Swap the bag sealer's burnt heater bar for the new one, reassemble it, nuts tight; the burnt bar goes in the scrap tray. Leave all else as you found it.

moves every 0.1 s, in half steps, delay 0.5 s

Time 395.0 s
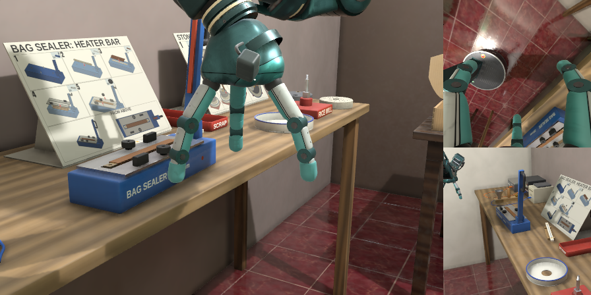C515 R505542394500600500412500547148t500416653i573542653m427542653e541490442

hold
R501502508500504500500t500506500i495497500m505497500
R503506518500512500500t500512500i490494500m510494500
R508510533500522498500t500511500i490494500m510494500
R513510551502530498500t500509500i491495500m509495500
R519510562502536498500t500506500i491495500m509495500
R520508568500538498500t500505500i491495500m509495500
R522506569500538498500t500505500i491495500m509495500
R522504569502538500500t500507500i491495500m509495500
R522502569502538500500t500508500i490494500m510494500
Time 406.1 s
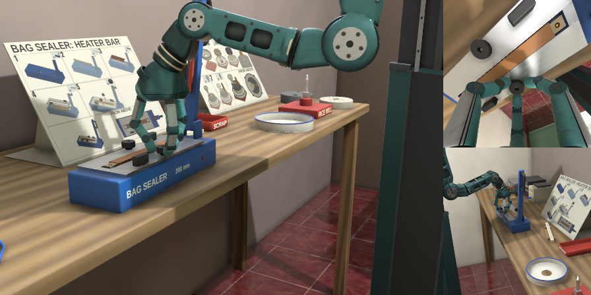C515 R472562482500600500600500490027t500478652i519511651m481511651e553512463

Rm527484481
hold
R500496500t500524487
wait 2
R500496500500490500500
R500498500500474500500
R502498500500442500500
R502498500500412500500
R502498500500396500500
R500498500500392500500
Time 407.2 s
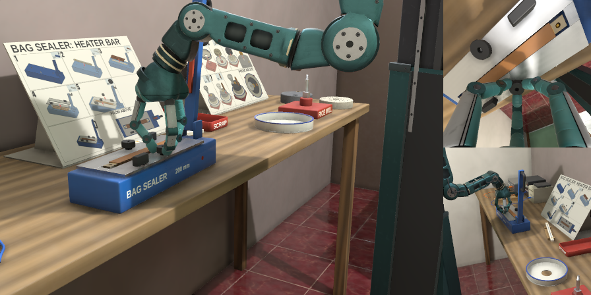C515 R472562482500600500600500491020t500481651i516509650m485509650e553512463

R500498498500390500500
R500498498500392498500
R500498498500392498500
R500498498498400498500
R502498498498436500500
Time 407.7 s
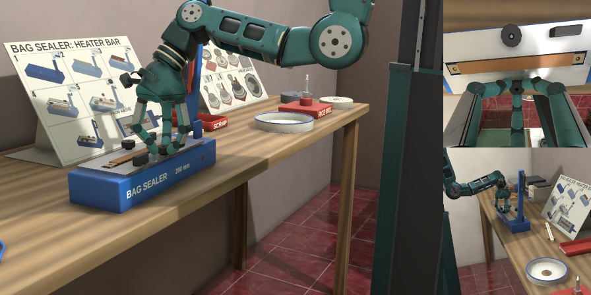C515 R472562482499600501584500555020t500481651i516509650m485509650e549511466

R502498498500474500500
hold
hold
R502500498500500500500
hold
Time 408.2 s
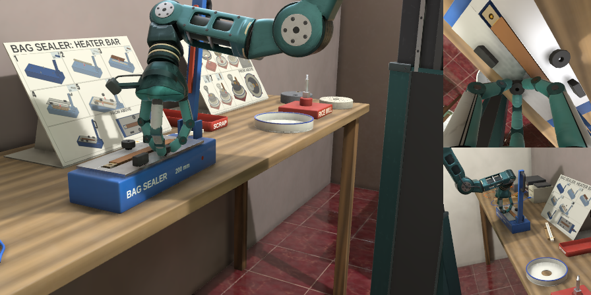C515 R472562482499600500512500599020t500481651i516509650m485509650e535507473

hold
hold
R502498498502506500500t500520489i476485484m524486484
R501498496502508500500t500509496i489493494m511494494
R501498496502510500500t500499500i500500501m500500501
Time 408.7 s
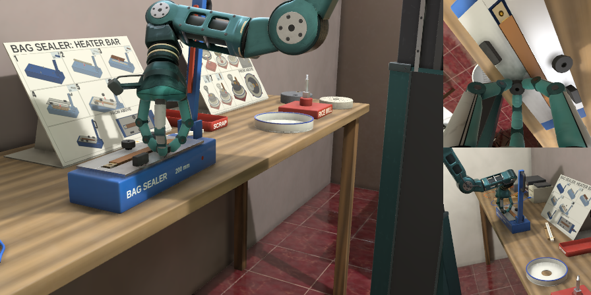C515 R472562482499600499500501600020t500481651i516509650m485509650e533506473

R501498496500520500500i501500500m499500500
R502500498500554500500t500498500i501501500m499501500
R500500500500588500500t500498500i501500499m499501499
R502500500500606500500
R502500500500612500500i500500499
R502502498502612500500
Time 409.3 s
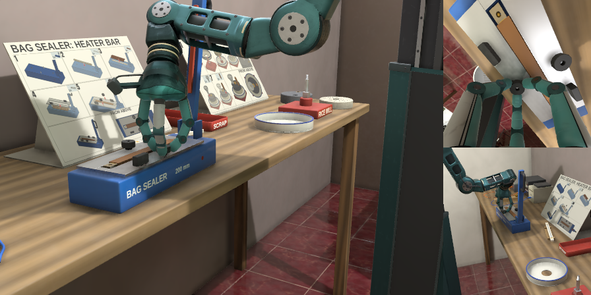C515 R472561482499600500505500600023t500480651i518510651m483510651e533506473

R500500498502612500500t500500501i503502501m499501502
R500500500502612502500t500502501i503502502m500500502
R498500500501604504500i503502502m501499502
R498498500501564504500t500499500m503498500
R500498500502512502500t500502499i498499499m502499499
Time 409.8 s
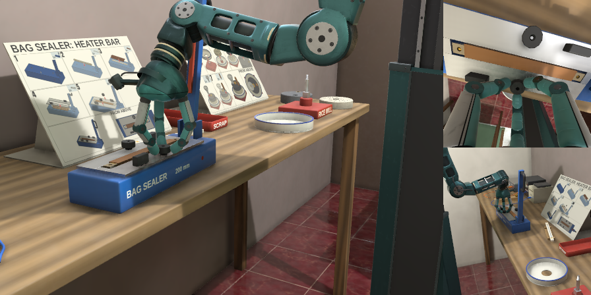C515 R472561481500600500576500565027t500478651i519511651m482510650e544510468

R502500500502456500500t500506498i492496497m506496497
R502502502500416500500t500507498i491495497m507496497
R500500502500396500500
R500500502500388500500
R500500500500386500500t500506498
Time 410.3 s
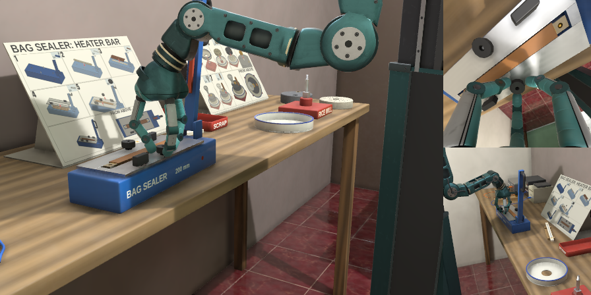C515 R472561481500600500600500492028t500478652i522513652m483510652e552512463

R498500500498388500500m505497497
R498500500498388500500
R498500500498392498500t500504498i495497498m504497498
R498500498500430498500t500502499i498499499m502499499
R498500498500480498500t500499500i501500500m500500501
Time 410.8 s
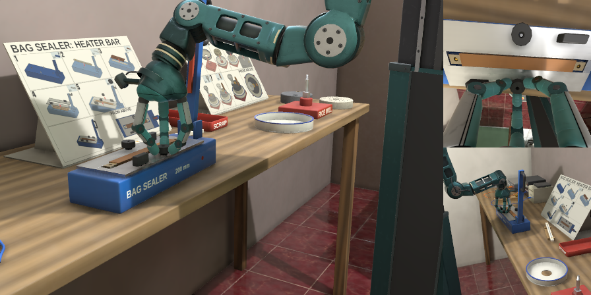C515 R472561481500600501581499559022t500480652i518511651m485509651e547511467

R498500498500540500500i501501500m499500500
R500500500500586500500t500498500i502501500m499500500
R502500500500606500500t500497500i503501500m499501499
R502500500500610500500t500496500m498501499
R500500498500612502500i501500500m498501500
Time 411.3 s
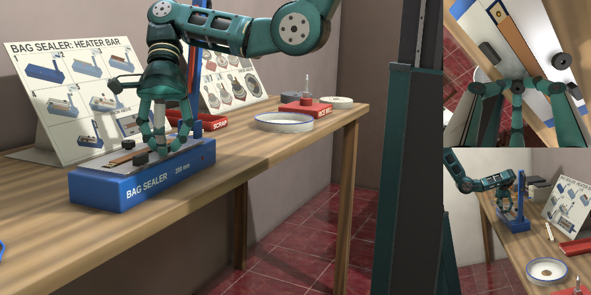C515 R472561482499600500503500600023t500480652i519511651m484509651e534506473

R500500498500612502500t500501500i500500501m500500501
R500500498500610502500t500504500i498499501m502499501
R500500500500604502500i497498501m503498501
R500498500502570502500t500504500i496498500m503498500
R500498498502524500500t500499500i496497500
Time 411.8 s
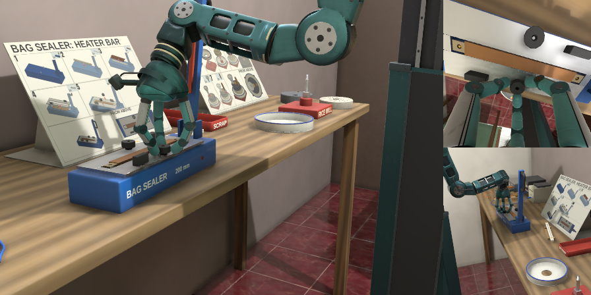C515 R472561482501600500574500567030t500476652i522512651m482511651e544510469

R500500500500468500500t500502499i498499499m503499499
R500502502500422500500t500504498i496497497m505497497
R500500502500396500500t500503499i496498498m504498498
R500500500500388500500t500504499i496498498m504497498
R498500500500388500500i496497498m505497498
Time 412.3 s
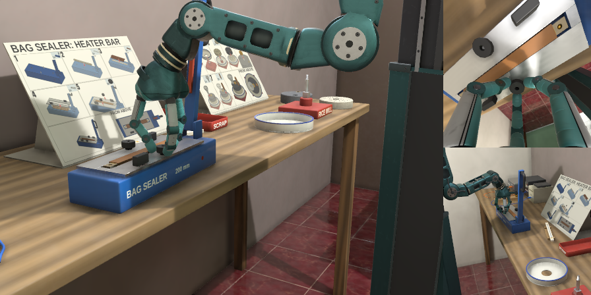C515 R472561481500600500600500494025t500479652i519511653m483510653e553512463

R498498500500388500500t500505499i494497498
R498498498498388498500t500505498i493496497m506496497
R498500498498390498500i494496497
R498500498500422498500t500502499i497498499m503498499
R500498498500470500500t500499500i501500500m499500500
